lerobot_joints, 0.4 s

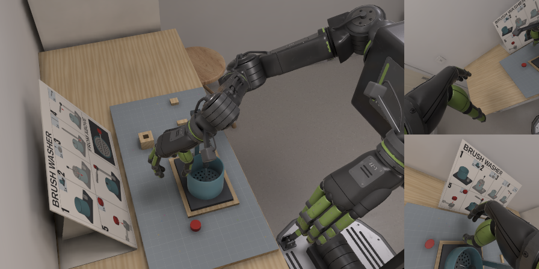R joints 62 21 -52 90 23 -102 68, 595 -138 181, 3 2 -100, 90 -44 2, 39, tips 15 19 125, 24 74 125, 6 74 125, -10 41 66, -21 39 60. L joints 114 54 -75 120 86 -98 64, 422 199 401, 0 0 -100, -100 0 0, 96, tips 15 12 123, 21 -106 124, 4 -106 125, -13 -107 122, -28 -104 102. Torso joints 454. Camera 768 461 1010, -26 -61 -75, -93 38 0
{"right_j1.pos": 62.0, "right_j2.pos": 21.1, "right_j3.pos": -51.7, "right_j4.pos": 90.3, "right_j5.pos": 23.4, "right_j6.pos": -101.8, "right_j7.pos": 68.3, "right_grip.pos": 41, "right_thumb_x.pos": 15.1, "right_thumb_y.pos": 19.2, "right_thumb_z.pos": 124.6, "right_index_x.pos": 24.0, "right_index_y.pos": 73.6, "right_index_z.pos": 125.2, "right_middle_x.pos": 6.2, "right_middle_y.pos": 73.7, "right_middle_z.pos": 124.9, "right_ring_x.pos": -9.9, "right_ring_y.pos": 40.5, "right_ring_z.pos": 66.1, "right_little_x.pos": -21.2, "right_little_y.pos": 38.9, "right_little_z.pos": 59.7, "left_j1.pos": 114.1, "left_j2.pos": 54.2, "left_j3.pos": -74.7, "left_j4.pos": 119.6, "left_j5.pos": 85.7, "left_j6.pos": -97.9, "left_j7.pos": 64.0, "left_grip.pos": 100, "left_thumb_x.pos": 15.1, "left_thumb_y.pos": 12.0, "left_thumb_z.pos": 123.1, "left_index_x.pos": 21.1, "left_index_y.pos": -105.7, "left_index_z.pos": 124.2, "left_middle_x.pos": 4.0, "left_middle_y.pos": -106.2, "left_middle_z.pos": 125.3, "left_ring_x.pos": -12.5, "left_ring_y.pos": -106.9, "left_ring_z.pos": 121.6, "left_little_x.pos": -28.1, "left_little_y.pos": -104.4, "left_little_z.pos": 102.2, "t1.pos": 454.3}

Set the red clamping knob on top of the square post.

{"right_j1.pos": 57.2, "right_j2.pos": 10.1, "right_j3.pos": -58.3, "right_j4.pos": 84.8, "right_j5.pos": 13.0, "right_j6.pos": -106.3, "right_j7.pos": 81.1, "right_grip.pos": 40, "right_thumb_x.pos": 15.2, "right_thumb_y.pos": 19.2, "right_thumb_z.pos": 124.6, "right_index_x.pos": 24.0, "right_index_y.pos": 73.6, "right_index_z.pos": 125.2, "right_middle_x.pos": 6.2, "right_middle_y.pos": 73.7, "right_middle_z.pos": 124.8, "right_ring_x.pos": -9.9, "right_ring_y.pos": 40.5, "right_ring_z.pos": 65.9, "right_little_x.pos": -21.0, "right_little_y.pos": 39.0, "right_little_z.pos": 59.8, "left_j1.pos": 114.1, "left_j2.pos": 54.2, "left_j3.pos": -74.8, "left_j4.pos": 119.5, "left_j5.pos": 85.7, "left_j6.pos": -97.8, "left_j7.pos": 64.1, "left_grip.pos": 100, "left_thumb_x.pos": 15.1, "left_thumb_y.pos": 12.0, "left_thumb_z.pos": 123.1, "left_index_x.pos": 21.1, "left_index_y.pos": -105.7, "left_index_z.pos": 124.2, "left_middle_x.pos": 4.0, "left_middle_y.pos": -106.2, "left_middle_z.pos": 125.3, "left_ring_x.pos": -12.5, "left_ring_y.pos": -106.9, "left_ring_z.pos": 121.6, "left_little_x.pos": -28.1, "left_little_y.pos": -104.4, "left_little_z.pos": 102.2, "t1.pos": 454.3}
